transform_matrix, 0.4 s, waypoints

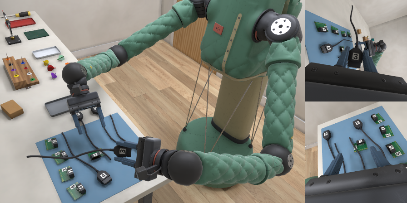R 929 77 81, 12 74 -66, 98 -18 -2, 75. L 942 296 161, 38 -89 -26, -43 -42 80, 35. Camera 1215 771 769, -50 -61 -61, -79 61 4
right matrix: 0.132 0.984 0.118 0.929 0.647 -0.176 0.742 0.077 0.751 -0.021 -0.660 0.081; gripper: 0.075
left matrix: 0.820 -0.429 0.379 0.942 0.190 -0.422 -0.887 0.296 0.541 0.799 -0.264 0.161; gripper: 0.035

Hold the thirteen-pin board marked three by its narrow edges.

right matrix: 0.098 0.991 0.092 0.945 0.698 -0.134 0.704 0.110 0.710 -0.005 -0.705 0.059
left matrix: 0.839 -0.334 0.428 0.946 0.279 -0.412 -0.867 0.299 0.467 0.848 -0.253 0.166; gripper: 0.026
